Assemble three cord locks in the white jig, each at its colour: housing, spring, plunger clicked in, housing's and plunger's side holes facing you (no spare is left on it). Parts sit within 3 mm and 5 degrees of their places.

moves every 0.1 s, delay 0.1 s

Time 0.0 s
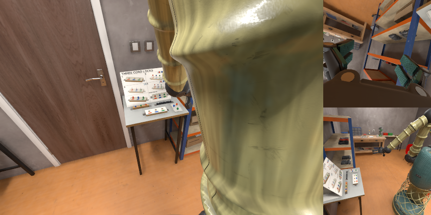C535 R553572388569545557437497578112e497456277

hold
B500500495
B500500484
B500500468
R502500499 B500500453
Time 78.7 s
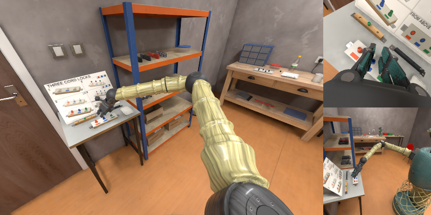C535 R391632425438575524536500593019e542562395

hold
hold
R500500499
R500501499
R500503500
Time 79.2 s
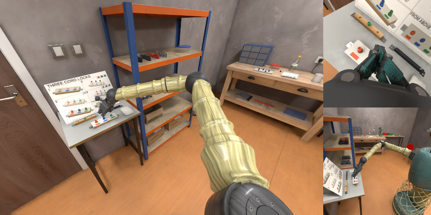C535 R391632425438575524536500593000e542562395

R499506500
R499507500e499507501
R499508500
R499510500
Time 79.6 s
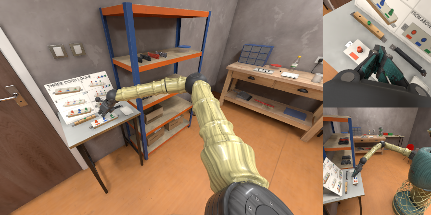C535 R391634426438575524536500593000e542564395

hold
R498508499
R499505499
R500501499
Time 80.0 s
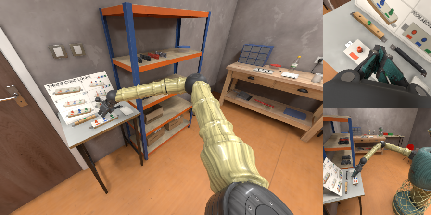C535 R390634426438574524536500593000e541564396

R500497499
R500494499
R500494500
R501495500
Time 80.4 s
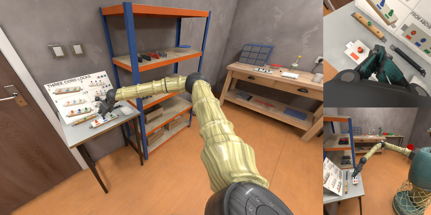C535 R391632425438575524536500593000e542563395

hold
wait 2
R499499500
R498497500
R491493500
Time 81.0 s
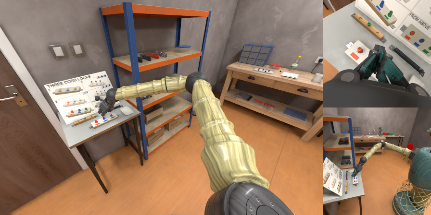C535 R391632425438575524536500593000e542562395

R482491500500501500500
R469492500500502499500e471498499
R460495500500502499522e459503499
R455500501
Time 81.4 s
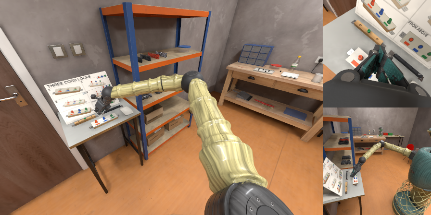C535 R383628426439575524537500593000e534561395

R455502501500501500500
R457505501500502500500
R461508500500502500500e459508493
R470511499e468509494
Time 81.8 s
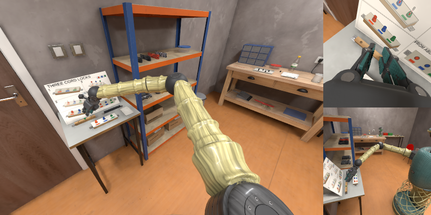C535 R364629426440576525539500592022e515563393

R481512500e479509496
R491508501501501500500
R497506500
hold
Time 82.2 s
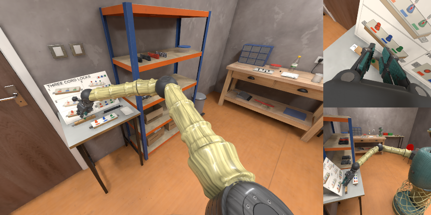C535 R355634426440576526540500592022e504566391

hold
hold
R501500500
hold
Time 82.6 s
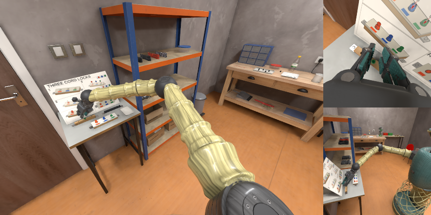C535 R355634427440576526540500592022e504566391

hold
hold
R500503499
R500507498
R500508498
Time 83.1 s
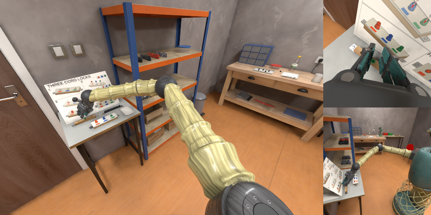C535 R355635427440576526540500592022e504566391

R500506499
R500503499
hold
hold
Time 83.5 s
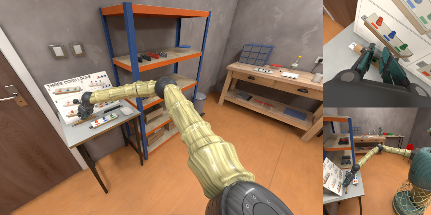C535 R355638426440576526540500592022e504567391

R500500500500500500486
hold
hold
hold
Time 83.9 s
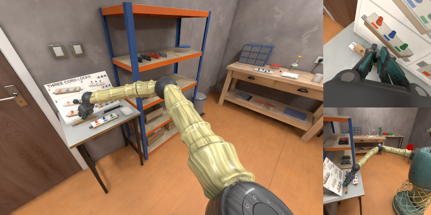C535 R355638426440576526540500592012e504567391

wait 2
R500494499500500500490
R500489500500501500500
R504485501500504500500e505492500
R510484501500508500500e508489501
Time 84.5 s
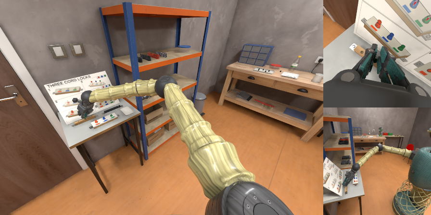C535 R355635426441576527541500591011e504566391

R520484504500512500500e514485502
R530485506500515500500e520483503
R536490506500517500500e523485503
R537493507500518499500e522486502
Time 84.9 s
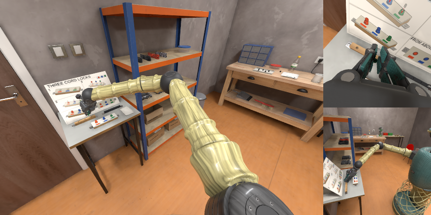C535 R365629428446575538558500581011e511560392

R537496507500518499500e520490502
R538497508500518499500
R540500507500518499500
R539501507500517499500e519495501
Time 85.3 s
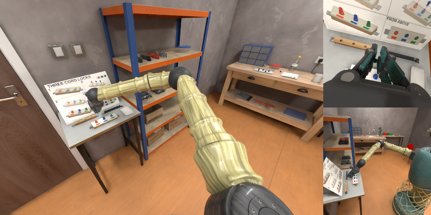C535 R382627431458575551578501563011e521555393

R538503507500517499500e517497501
R535505507500517499500e514499501
R528506505500514499500e509501501
R519508503500510499500
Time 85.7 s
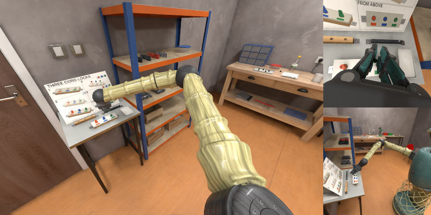C535 R398628434472575559591501542011e529553393

R510507501500506499500
R504505500500503499500
R501503500
R500501500500501500500
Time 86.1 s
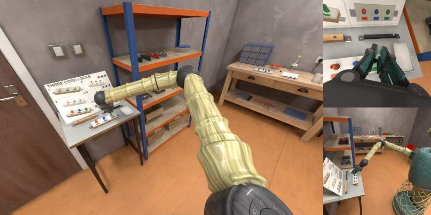C535 R402631435477576561594500535011e530554393

hold
hold
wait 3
R499501499501500496500
R498503498502501493500
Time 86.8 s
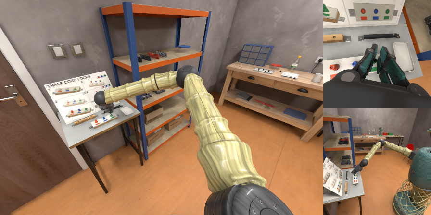C535 R402631435478576561594500534011e530554393

R497504498502501493500
R498504499501501496500
R500503499
R500503500500500499500
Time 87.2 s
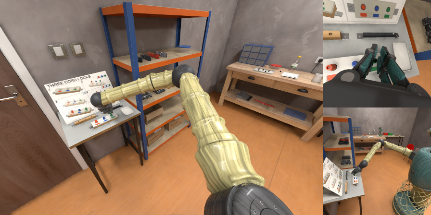C535 R401632435485576563594491533011e524553393

R500502500
R499502499
hold
hold
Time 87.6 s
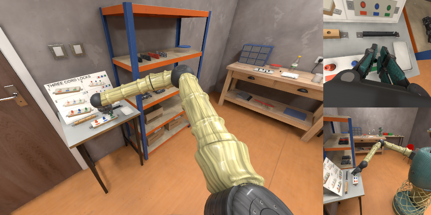C535 R401634435486576563594490533011e523553392

R501499500
hold
hold
hold
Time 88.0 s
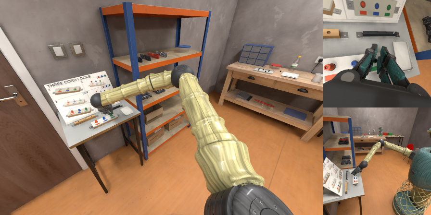C535 R402634435486576563594490533011e523553392

R499501500
R499502500
R500502500
R500501499
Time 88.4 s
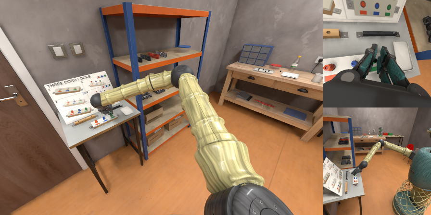C535 R401634435486576563594490533011e523553392

hold
R500500499500500500510
R500500500500500500508
hold
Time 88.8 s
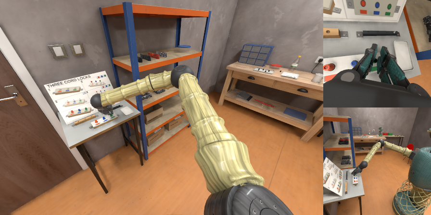C535 R401635435486576563594490533016e523553392

hold
hold
hold
R500495501500500503500
R500492502499500506500e514503502
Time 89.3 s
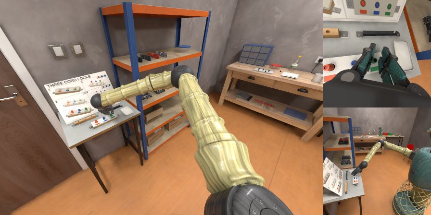C535 R401635435486576563594490533019e523553392

R503493502498500507500e516505503
R504496501498500505500e514503502
R501498500499500503500
R500500499
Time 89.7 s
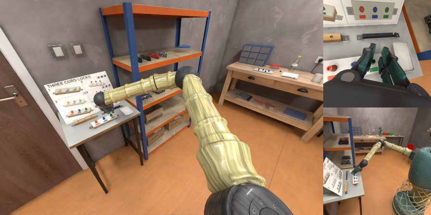C535 R402632436479576562594499533020e529555393

R500500500
R500500500500500500481
R500499500
hold
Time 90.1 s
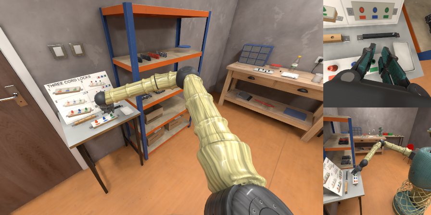C535 R402632436478576561594500533016e529555393

hold
hold
R500502500
R500504500
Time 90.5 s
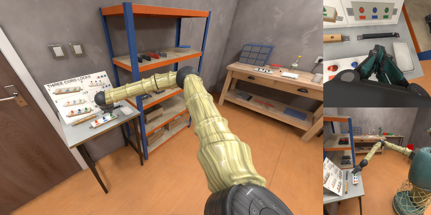C535 R402632436478576561594500533000e529555393

R499506500
R499507500
R500507500
R500509500
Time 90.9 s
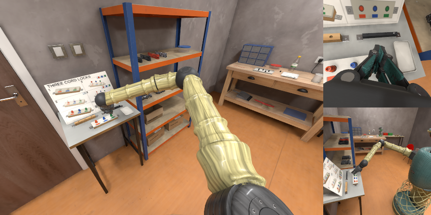C535 R402634436478576562594500533000e529555394

R499509501
R498508500
R499504499
R499501499
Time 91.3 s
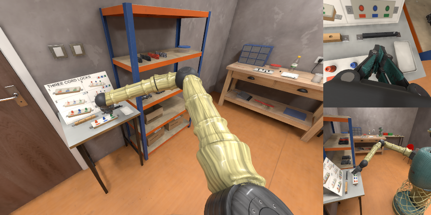C535 R402634436478576562594500533000e529555394

R500497499
R500494499e502499500
R500493500e502499500
R500495500e501499500
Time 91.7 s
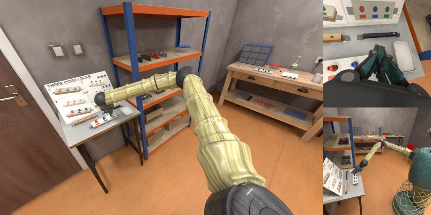C535 R402632435478576561594500533000e529555393

Re501500500
R500499500
hold
hold
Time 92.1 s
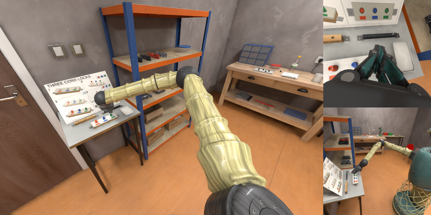C535 R402631436478576561594500533000e529554393

R500499499
R500497498
R501493491
R502489483500500500521
R503483474499500499500
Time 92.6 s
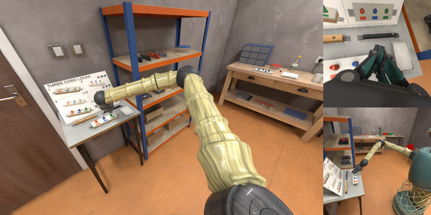C535 R403629433478576561594500533000e530552393

R503480467499500499540e505488498
R504479464499500499530e505489498
R504479467499500499526
R503482474
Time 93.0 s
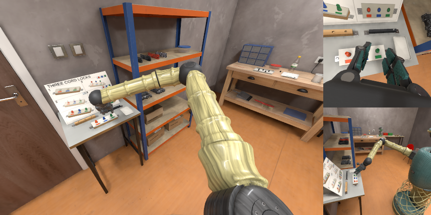C535 R404622421479577561594500533042e532549392

R501486482499500500531
R500490490
R500494495
R500497498
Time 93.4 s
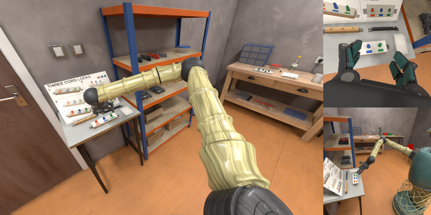C535 R405616413479577560594500533085e533544391

hold
hold
hold
hold
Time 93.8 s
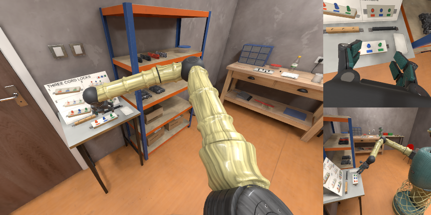C535 R405615412479577560594500533085e533543391

hold
hold
hold
hold
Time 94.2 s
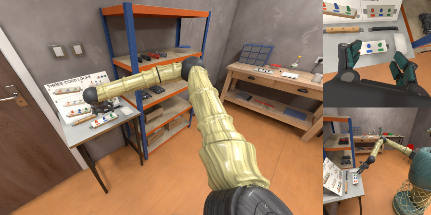C535 R405615412479577560594500533085e533543391

hold
hold
hold
hold
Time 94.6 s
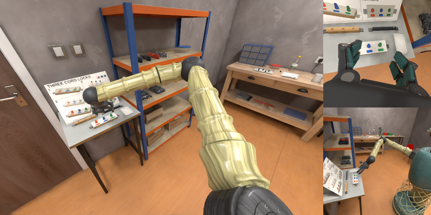C535 R405615412479577560594500533085e533543391

done
